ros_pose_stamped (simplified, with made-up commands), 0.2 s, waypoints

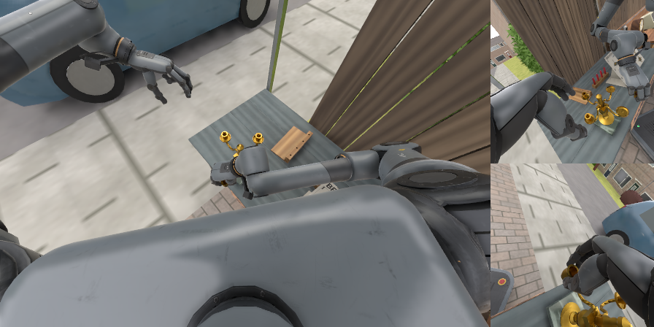R 307 28 238, 0 -3 -100, 34 94 -3, 20, tips 17 29 123, 25 66 124, 6 65 124, -14 43 56. L 553 129 447, -25 -19 -95, 0 98 -20, 67, tips 17 -5 124, 27 -88 125, 6 -88 125, -13 -41 67. Base. Head -11 66. Camera 109 -11 835, 40 -8 -91, -19 -98 0
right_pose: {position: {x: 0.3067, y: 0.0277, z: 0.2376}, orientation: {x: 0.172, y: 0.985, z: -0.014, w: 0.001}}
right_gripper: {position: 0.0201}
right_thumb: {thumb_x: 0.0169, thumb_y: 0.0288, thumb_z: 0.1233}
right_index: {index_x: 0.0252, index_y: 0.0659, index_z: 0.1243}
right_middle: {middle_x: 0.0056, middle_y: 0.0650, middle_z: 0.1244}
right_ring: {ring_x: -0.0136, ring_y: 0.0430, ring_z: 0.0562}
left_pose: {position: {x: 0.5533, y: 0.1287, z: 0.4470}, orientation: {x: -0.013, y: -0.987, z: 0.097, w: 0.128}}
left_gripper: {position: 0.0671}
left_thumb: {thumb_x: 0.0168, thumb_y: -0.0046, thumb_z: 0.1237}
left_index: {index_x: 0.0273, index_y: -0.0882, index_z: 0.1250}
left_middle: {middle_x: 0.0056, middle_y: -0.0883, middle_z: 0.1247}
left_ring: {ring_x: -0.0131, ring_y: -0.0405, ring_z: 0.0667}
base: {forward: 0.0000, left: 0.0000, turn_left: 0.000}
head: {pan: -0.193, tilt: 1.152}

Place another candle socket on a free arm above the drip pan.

right_pose: {position: {x: 0.3240, y: 0.0371, z: 0.2427}, orientation: {x: 0.090, y: 0.996, z: -0.014, w: 0.003}}
right_gripper: {position: 0.0056}
right_thumb: {thumb_x: 0.0178, thumb_y: 0.0386, thumb_z: 0.1207}
right_index: {index_x: 0.0253, index_y: 0.0617, index_z: 0.1233}
right_middle: {middle_x: 0.0056, middle_y: 0.0598, middle_z: 0.1226}
right_ring: {ring_x: -0.0134, ring_y: 0.0425, ring_z: 0.0564}
left_pose: {position: {x: 0.5535, y: 0.1285, z: 0.4472}, orientation: {x: -0.013, y: -0.987, z: 0.098, w: 0.128}}
left_gripper: {position: 0.0674}
left_thumb: {thumb_x: 0.0171, thumb_y: -0.0046, thumb_z: 0.1238}
left_index: {index_x: 0.0270, index_y: -0.0884, index_z: 0.1250}
left_middle: {middle_x: 0.0056, middle_y: -0.0881, middle_z: 0.1247}
left_ring: {ring_x: -0.0132, ring_y: -0.0405, ring_z: 0.0668}
